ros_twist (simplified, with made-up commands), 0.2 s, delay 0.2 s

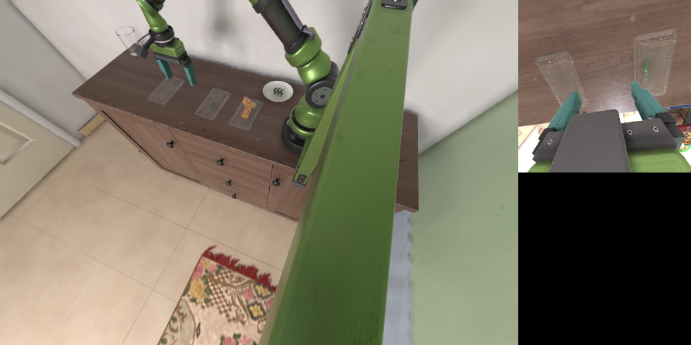R 495 -11 101, 1 0 -100, -100 0 -1, 94. Camera 3 442 525, 16 -41 -90, -93 -37 0

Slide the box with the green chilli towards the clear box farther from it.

twist: {linear: {x: -0.205, y: 0.001, z: -0.011}, angular: {x: 0.00, y: 0.00, z: 0.00}}
gripper: {position: 0.094}
